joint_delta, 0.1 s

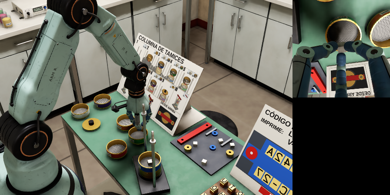R joints -6 26 122 -2 28 -41, 414 42 77, 2 -1 -100, 66 75 0, 14, tips 0 -16 147, 13 7 146, -13 7 147. Torso joints 321. Base. Camera -131 -763 922, 47 65 -59, 79 -61 -4

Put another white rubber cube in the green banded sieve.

R496499505507498499486t500505498i496498498m506495497 B500500500
